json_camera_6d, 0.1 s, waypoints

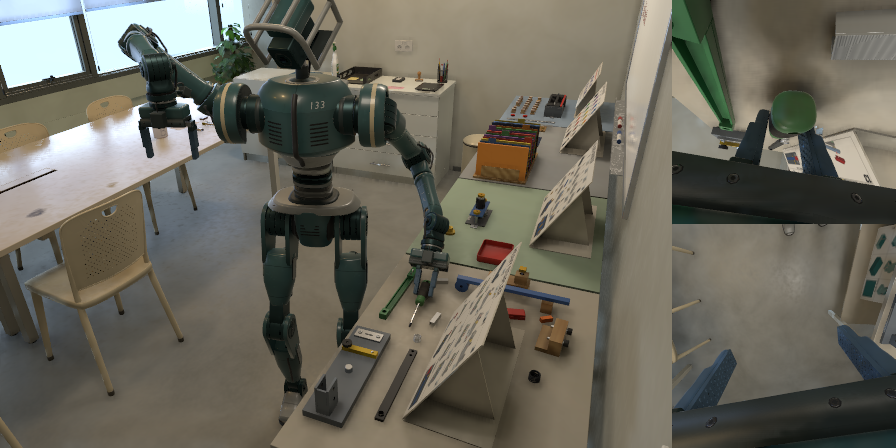R -406 -176 1320, 3 89 46, 98 5 -17, 110. L 255 197 1546, -23 94 -26, 93 13 -36, 33. Base. Camera 925, -3 -89 -46
{"right": {"position": [-0.406, -0.176, 1.320], "rotation": [0.176, -0.460, 0.870, 0.984, 0.051, -0.172], "gripper": 0.110}, "left": {"position": [0.255, 0.197, 1.546], "rotation": [0.302, 0.322, 0.897, 0.925, 0.127, -0.358], "gripper": 0.033}, "base": [0.000, 0.000, 0.000]}

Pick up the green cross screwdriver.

{"right": {"position": [-0.407, -0.175, 1.320], "rotation": [0.176, -0.460, 0.870, 0.984, 0.051, -0.172], "gripper": 0.110}, "left": {"position": [0.213, 0.177, 1.502], "rotation": [0.603, 0.342, 0.720, 0.747, 0.074, -0.661], "gripper": 0.024}, "base": [0.000, 0.001, 0.000]}
